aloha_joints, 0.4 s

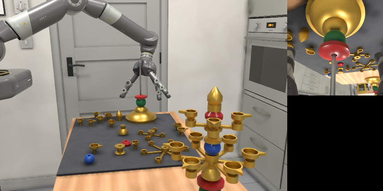R joints -27 56 -9 66 -42 93 20, 656 139 129, -18 -45 -88, 93 -37 0, 152, tips 0 -91 177, 30 124 157, 0 90 178, -30 125 157. Torso joints 841. Base. Camera 616 -1077 438, 4 97 -25, 100 -5 -2
[-0.471, 0.985, -0.149, 1.158, -0.734, 1.627, 0.354, 1.00, 0.000, -0.091, 0.177, 0.030, 0.124, 0.157, 0.000, 0.090, 0.178, -0.030, 0.125, 0.157, 0.841, 0.000, 0.000, 0.000]

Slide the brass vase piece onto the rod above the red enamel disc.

[-0.509, 1.022, -0.163, 0.987, -0.787, 1.805, 0.252, 0.88, 0.000, -0.080, 0.176, 0.030, 0.125, 0.157, 0.000, 0.077, 0.178, -0.030, 0.125, 0.157, 0.841, 0.000, 0.000, 0.000]
